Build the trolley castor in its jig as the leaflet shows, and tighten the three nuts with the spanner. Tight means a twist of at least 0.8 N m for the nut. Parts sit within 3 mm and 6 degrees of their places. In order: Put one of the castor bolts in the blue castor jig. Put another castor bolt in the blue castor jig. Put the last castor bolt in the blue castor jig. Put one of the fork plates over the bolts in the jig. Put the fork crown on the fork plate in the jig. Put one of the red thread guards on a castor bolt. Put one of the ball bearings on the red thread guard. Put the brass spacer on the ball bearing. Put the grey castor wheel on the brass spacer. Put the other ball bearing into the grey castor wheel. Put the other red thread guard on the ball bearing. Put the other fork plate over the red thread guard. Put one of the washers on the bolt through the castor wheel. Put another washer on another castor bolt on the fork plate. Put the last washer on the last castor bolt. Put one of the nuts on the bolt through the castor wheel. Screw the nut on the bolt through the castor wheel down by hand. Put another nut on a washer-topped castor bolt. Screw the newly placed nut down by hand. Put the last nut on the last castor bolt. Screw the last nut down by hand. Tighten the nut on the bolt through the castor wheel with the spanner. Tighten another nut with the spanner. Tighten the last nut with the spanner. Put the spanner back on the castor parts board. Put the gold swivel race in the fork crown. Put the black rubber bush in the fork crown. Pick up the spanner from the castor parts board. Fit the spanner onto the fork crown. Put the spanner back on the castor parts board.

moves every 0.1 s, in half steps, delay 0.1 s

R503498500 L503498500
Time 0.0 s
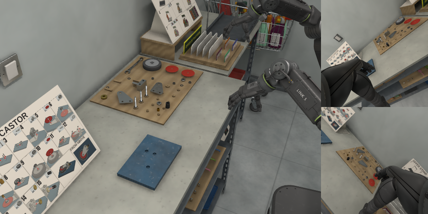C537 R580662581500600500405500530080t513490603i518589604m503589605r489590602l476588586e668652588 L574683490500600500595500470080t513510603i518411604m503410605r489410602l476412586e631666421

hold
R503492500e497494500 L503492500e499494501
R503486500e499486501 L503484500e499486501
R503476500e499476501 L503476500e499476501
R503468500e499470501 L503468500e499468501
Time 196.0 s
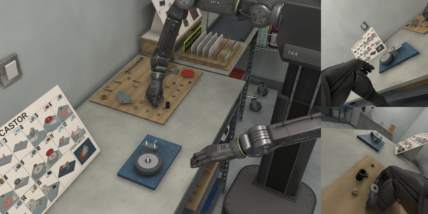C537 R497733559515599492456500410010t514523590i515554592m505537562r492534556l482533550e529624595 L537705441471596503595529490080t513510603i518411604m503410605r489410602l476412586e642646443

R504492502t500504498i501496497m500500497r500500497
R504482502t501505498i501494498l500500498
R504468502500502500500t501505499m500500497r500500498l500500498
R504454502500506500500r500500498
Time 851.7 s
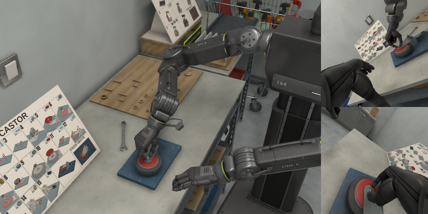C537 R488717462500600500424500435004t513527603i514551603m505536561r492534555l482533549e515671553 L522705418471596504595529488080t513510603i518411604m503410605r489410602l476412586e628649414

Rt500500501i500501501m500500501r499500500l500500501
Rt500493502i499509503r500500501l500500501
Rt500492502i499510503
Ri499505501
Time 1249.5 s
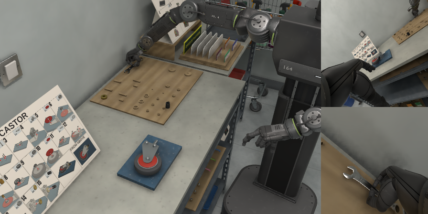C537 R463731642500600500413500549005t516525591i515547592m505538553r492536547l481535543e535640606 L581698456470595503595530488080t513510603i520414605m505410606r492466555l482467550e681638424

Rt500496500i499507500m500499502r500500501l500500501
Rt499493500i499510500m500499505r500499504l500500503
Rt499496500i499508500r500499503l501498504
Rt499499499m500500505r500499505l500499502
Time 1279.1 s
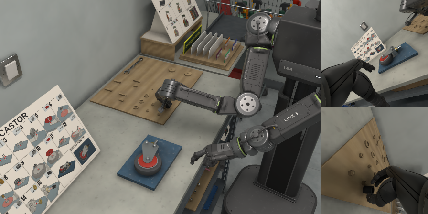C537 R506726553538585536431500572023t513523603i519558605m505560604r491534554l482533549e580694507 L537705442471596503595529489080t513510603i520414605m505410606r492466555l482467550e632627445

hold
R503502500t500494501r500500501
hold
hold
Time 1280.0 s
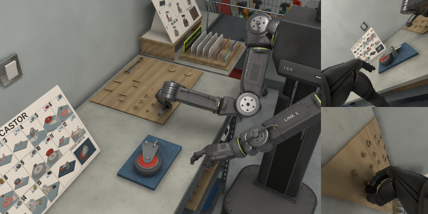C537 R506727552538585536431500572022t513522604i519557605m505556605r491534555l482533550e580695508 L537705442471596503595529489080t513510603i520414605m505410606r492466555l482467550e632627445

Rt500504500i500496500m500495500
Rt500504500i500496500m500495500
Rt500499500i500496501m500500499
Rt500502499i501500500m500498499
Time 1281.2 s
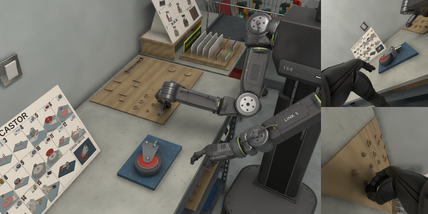C537 R507727552539584537431500573013t513526604i519553605m505552605r492534552l482533547e580694507 L537705442471596503595529489080t513510603i520414605m505410606r492466555l482467550e632627445

Rt501507499i500497500r500501498e477410432
Rt500508498m500496499l500501499e471402437
Ri500497499e466398447
Rm500495498r500501499l500500499e460396458
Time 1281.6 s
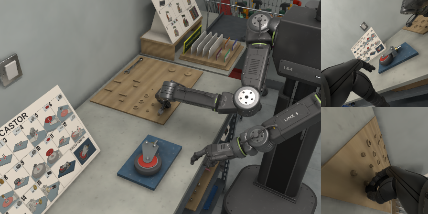C537 R506727553539585537431500573013t513526605i520553605m505552605r492535550l482534545e577680497 L537705442471596503595529489080t513510603i520414605m505410606r492466555l482467550e632627445

R503496500e455398470
R501486499e463410479
R502474496499498501500e480434486
R502466493491488508500e501442483
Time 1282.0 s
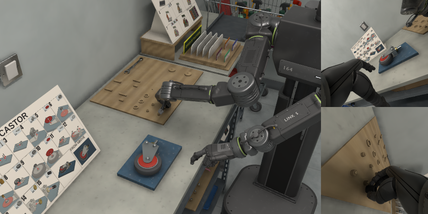C537 R506727553539585537431500573013t513527605i520552605m505552605r492536549l482534544e570663490 L537705442471596503595529489080t513510603i520414605m505410606r492466555l482467550e632627445

R504464486482474513500e514434480
R504470478475464517500e514416480
R502478469472462519500
R499486463469462519500
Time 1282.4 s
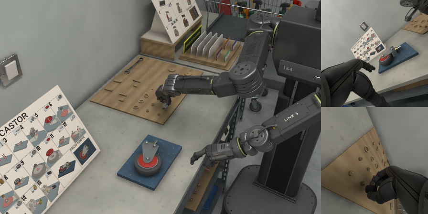C537 R506722550529590533422502563013t513527605i520552605m505552605r492536549l482534544e571650487 L537705442471596503595529489080t513510603i520414605m505410606r492466555l482467550e632627445

R501490462469464517500e480408507
R501492462469466514500
R499494463468468512500
R498496459467470511500e525538492
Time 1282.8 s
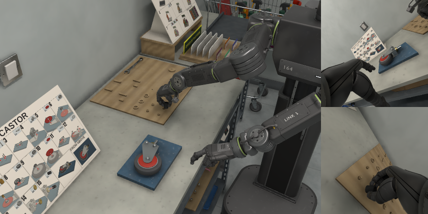C537 R505720543514597520410504544013t513527605i520552605m505552605r492536549l482534544e569635487 L537705442471596503595529489080t513510603i520414605m505410606r492466555l482467550e632627445

R496496456465470509500e506522498
R494496457464474508500e487502503
R494496460463478506500e475488508
R494496460461482505500e465476512
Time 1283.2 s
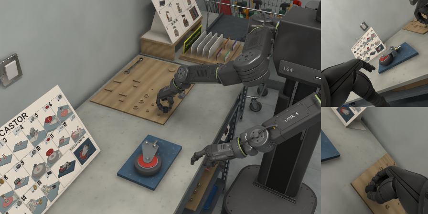C537 R504720535506600502404506526013t513527605i520552605m505552605r492536549l482534544e572640486 L538705442471596503595529489080t513510603i520414605m505410606r492466555l482467550e632627445

R497498460463486503500e459470517
R495498459463490503500e455464521
R495498459463494503500e453464525
R493496458463500501500e451460530
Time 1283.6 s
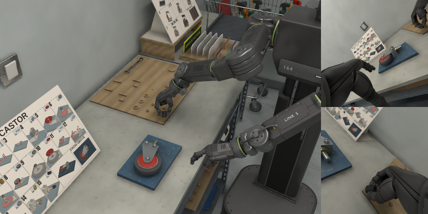C537 R503720527505598480402508516013t513527605i520552605m505552605r492536549l482534544e566635488 L537705442471596503595529489080t513510603i520414605m505410606r492466555l482467550e632627445

R494498460463502501500e451456530
R494498460463506501500e450462537
R497498460463510501500e454464535
R497500460464514502500e464476529
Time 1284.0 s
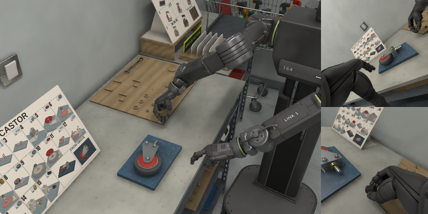C537 R502720519504591459402511515013t513527605i520552605m505552605r492536549l482534544e557628493 L537705442471596503595529489080t513510603i520414605m505410606r492466555l482467550e632627445

R498500459463518503500
R500500457464520505500
R500502457464522505500
R500504457464526505500
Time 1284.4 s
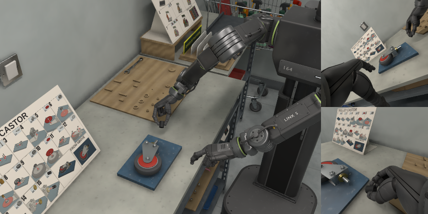C537 R501720511497580440403513522013t513527605i520552605m505552605r492536549l482534544e552625497 L537705442471596503595529489080t513510603i520414605m505410606r492466555l482467550e632627445

R500506460464528508500e514532485
R500508460465530509500e537548467
R500512460467530511500e554562458
R502520466471524510500e552570462
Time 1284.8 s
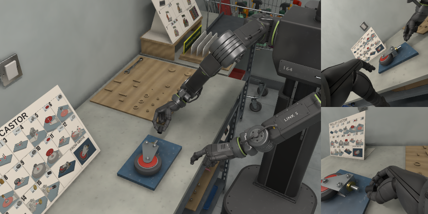C537 R499720503483565426407516534013t513527605i520552605m505552605r492536549l482534544e555630495 L537705442471596503595529489080t513510603i520414605m505410606r492466555l482467550e632627445

R503530476480518507500e540562476
R502526487488512505500e523544487
R503514495494506502500e513524494
hold
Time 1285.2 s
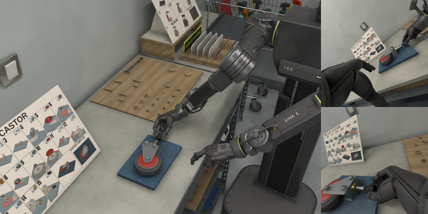C537 R499725497471553420411517543013t513527605i520552605m505552605r492536549l482534544e562640490 L537705442471596503595529489080t513510603i520414605m505410606r492466555l482467550e632627445

hold
hold
hold
hold
Rt501508498i499497499m500496499
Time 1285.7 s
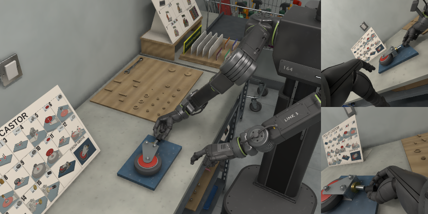C537 R499725497470552420412517544013t513527605i520552605m505552605r492536549l482534544e563642490 L537705442471596503595529489080t513510603i520414605m505410606r492466555l482467550e632627445

hold
hold
R500498500490502506500
R500500500480504510500e503532500
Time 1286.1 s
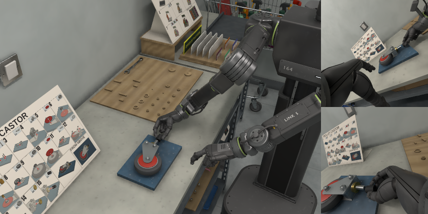C537 R499725497470552420412517544013t513527605i519552605m505552606r492536549l482534544e563642490 L537705442471596503595529489080t513510603i520414605m505410606r492466555l482467550e632627445

R500502500472506514500e510550499
R501502499472506514500
R501502499481504512500
R503500500
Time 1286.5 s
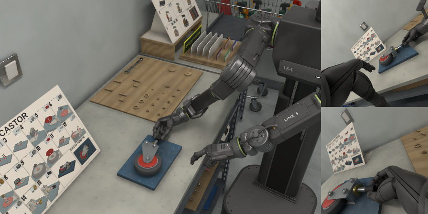C537 R498725496464537414412517544013t513527605i519552605m505552606r492536549l482534544e564648490 L537705442471596503595529489080t513510603i520414605m505410606r492466555l482467550e632627445

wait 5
R503498500
hold
hold
R503498500
hold
hold
hold
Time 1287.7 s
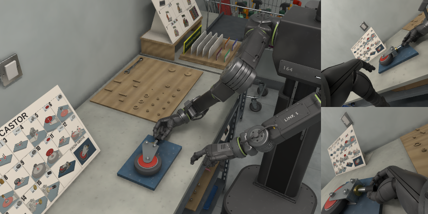C537 R498725496463534414412517544013t513527605i519552605m505552606r492536549l482534544e564650490 L537705442471596503595529489080t513510603i520414605m505410606r492466555l482467550e632627445

R503498500
R503498497
R500498494
R499498493
R498498491
R496498490
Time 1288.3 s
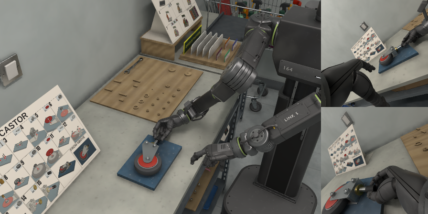C537 R498725495463534414412517544011t513528604i519552605m505551606r492536549l482534544e564650490 L537705442471596503595529489080t513510603i520414605m505410606r492466555l482467550e632627445

R496498490t500506498m500496498
R498498489
R498498489
R498498489
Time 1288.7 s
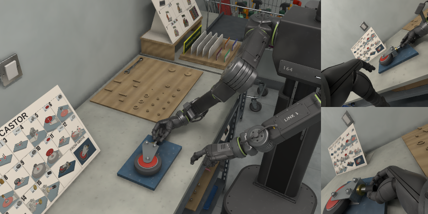C537 R497725493463534414412517544012t514527604i519553605m506551606r492536549l482534544e564649489 L537705442471596503595529489080t513510603i520414605m505410606r492466555l482467550e632627445

R498498489
R498496489
R497498487
R504498502
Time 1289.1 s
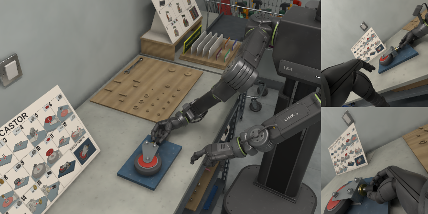C537 R496725492463534414412517545012t513527604i519553605m506552606r492536548l482534544e565649489 L537705442471596503595529489080t513510603i520414605m505410606r492466555l482467550e632627445

hold
hold
hold
hold
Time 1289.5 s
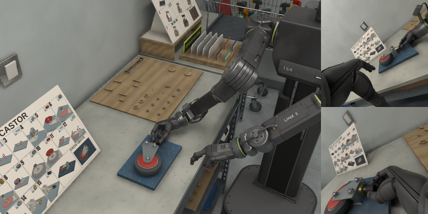C537 R496725492463534414412516544012t513527604i520553605m506552606r492536548l482534544e565649489 L537705442471596503595529489080t513510603i520414605m505410606r492466555l482467550e632627445

hold
R503498503507498496500
R503496503515498492500e494474500
R501494501520496490500t499505499i500497500
R500494500522496489500t499504499m499496499r500499501e490456501
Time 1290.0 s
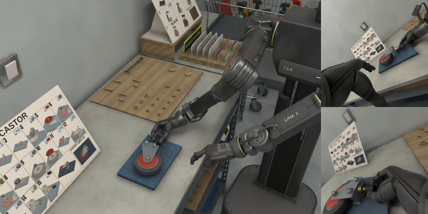C537 R497725492464538415412517544012t514527604i520553605m506552606r492536549l482534544e565648489 L537705442471596503595529489080t513510603i520414605m505410606r492466555l482467550e632627445

R499494499523496487500l501500501
R500494497522496489500e493460501
R500496497516496491500t500505498
Ri500498499
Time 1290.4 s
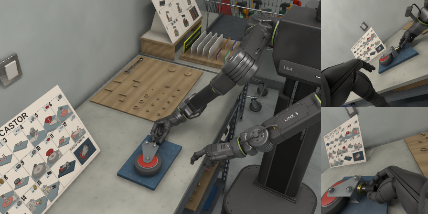C537 R496725492469552420412517545013t513527605i520553605m505552606r492535549l482534545e564641489 L537705442471596503595529489080t513510603i520414605m505410606r492466555l482467550e632627445

Rt500505499r500500501
hold
hold
hold
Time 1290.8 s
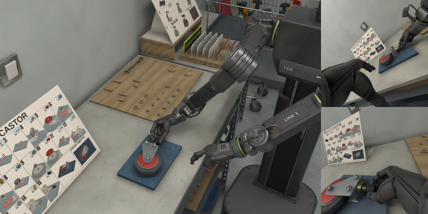C537 R496725492471555422412517544013t513526604i520553605m505552606r492535550l482534545e563639489 L537705442471596503595529489080t513510603i520414605m505410606r492466555l482467550e632627445

hold
R503498497
hold
hold
hold
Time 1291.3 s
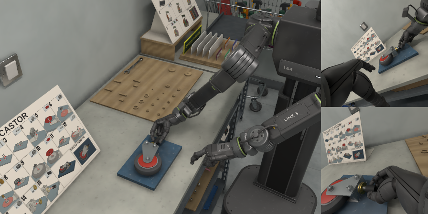C537 R496725492471555422412517544013t513527604i520553605m505552606r492535550l482534545e563639489 L537705442471596503595529489080t513510603i520414605m505410606r492466555l482467550e632627445

R503500497t500506499i499497500m500495498
R502498496t500507498r500500499
R499498493
R498498491t500506498i499496499l500500499
R498498491
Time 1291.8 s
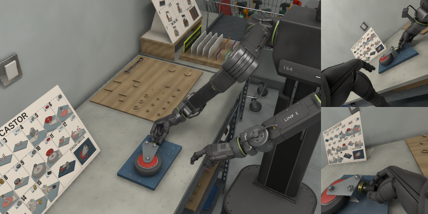C537 R496725491471555422412517544012t513527604i520553606m505552606r492535550l482534545e564639489 L537705442471596503595529489080t513510603i520414605m505410606r492466555l482467550e632627445

hold
R500498494
hold
R502498496
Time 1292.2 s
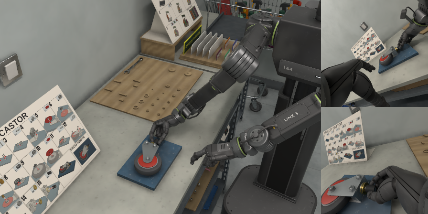C537 R495725490471555422412517544013t513527604i520553605m505552606r492535549l482534544e564639489 L537705442471596503595529489080t513510603i520414605m505410606r492466555l482467550e632627445

hold
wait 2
R501498499t500508498i500495499m500494497r500501499
Rl500501499
R500500497r500501498
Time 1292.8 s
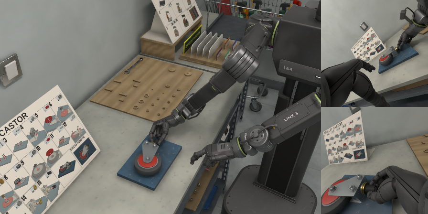C537 R495725489471555422412517544012t513527604i520553605m505552606r492535549l482534544e564639489 L537705442471596503595529489080t513510603i520414605m505410606r492466555l482467550e632627445

R500500497m500494497
R499498496l500500499
hold
R499498496
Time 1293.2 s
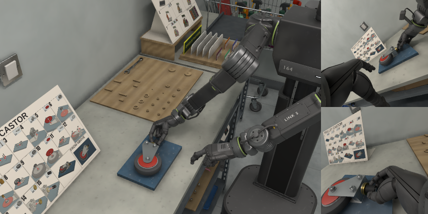C537 R495725489471555422412517544012t513527604i520552605m505551606r492536547l482535543e564639489 L537705442471596503595529489080t513510603i520414605m505410606r492466555l482467550e632627445

hold
hold
hold
R503498500
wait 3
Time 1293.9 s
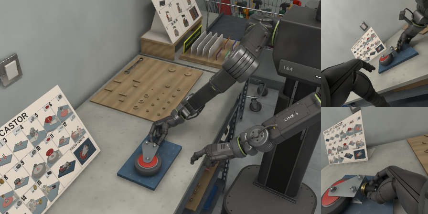C537 R495725489471555422412517544012t512527604i520552605m505551605r492536547l482535543e564639489 L537705442471596503595529489080t513510603i520414605m505410606r492466555l482467550e632627445

R503498500
Rt502509498i498496498
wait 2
Rt501506498i500497499m500496498
Rt500502500i500499500m500499500
Rt500499500i500501500m500501500
Rt500498500i500501500m500501500
Rt500498500i500502500m500502500
Rt500497500i500502500m500502500
Rt500494500i500506500m500507499r500500501l500500501
Rt500494499i500506500m500507499l500499503
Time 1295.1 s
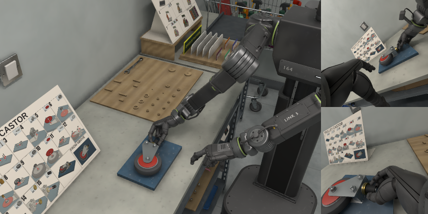C537 R495725489472555422412517544018t513524605i520555605m505554606r492536547l482535543e564639489 L537705442471596503595529489080t513510603i520414605m505410606r492466555l482467550e632627445

Rt500496500r500498505
Rt500498500r500499503l501499504
Rr500498504l500500503
hold
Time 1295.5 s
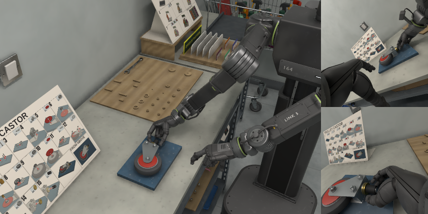C537 R495725489472555422412517544030t512518605i520561605m505561605r492535551l482534546e564639489 L537705442471596503595529489080t513510603i520414605m505410606r492466555l482467550e632627445

Rr500499503l500500501
Rr500500503l501499502
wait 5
R503498503
hold
hold
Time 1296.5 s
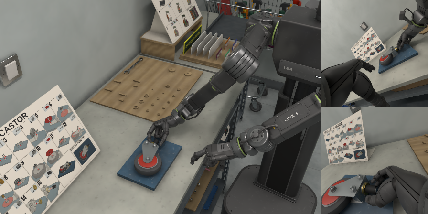C537 R495725489472555422412517544030t512518605i520561605m505561605r492533556l482533550e564639489 L537705442471596503595529489080t513510603i520414605m505410606r492466555l482467550e632627445

hold
R502494506t500498500i500502500m500502500
R505488512t500497500i500503500m500503500
R510480520t500495500i500504500m500504500e493480504
R513472526501500499500t500497500i500502500e490472506
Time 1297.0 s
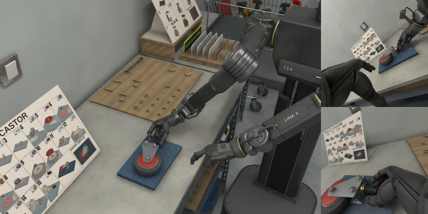C537 R495724490472555422412517544033t512516605i520562605m505563605r492533556l482533550e564638489 L537705442471596503595529489080t513510603i520414605m505410606r492466555l482467550e632627445

R513466526509498495500t500493500i500507500m500507500e493458507
R510460520519496491500t500489500i500511500m500511500e497436508
R509452516529494485500e498412515
R509444516537492481500e501394523
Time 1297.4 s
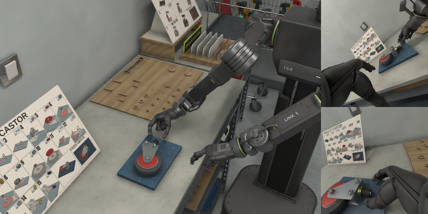C537 R497719494473560424412517544049t512509605i520570605m505571605r492533556l482533550e562631490 L537705442471596503595529489080t513510603i520414605m505410606r492466555l482467550e632627445

R510440515541492480500e507390529
R509440513542492479500
R508448509538492480500
R507458505532494485500e516438524
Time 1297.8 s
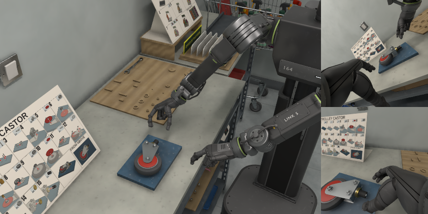C537 R498710497484578440412517545060t512503605i520575605m505576605r492533556l482533550e563613495 L537705442471596503595529489080t513510603i520414605m505410606r492466555l482467550e632627445

R504472502520496490500e513464512
Re507486505
R501494501
hold
